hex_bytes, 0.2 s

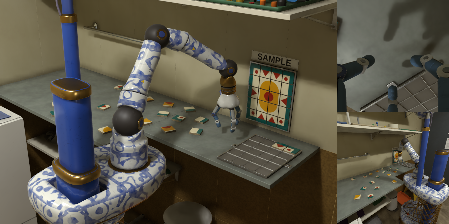R 262 781 1692, 7 100 -1, 94 -7 -34, 68, tips 0 -42 147, 36 21 147, -36 21 147. Base. Camera 838, 0 39 92, 100 -1 0

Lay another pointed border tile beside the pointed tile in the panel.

8785437D481380069E843800800800800800800800800800800800800
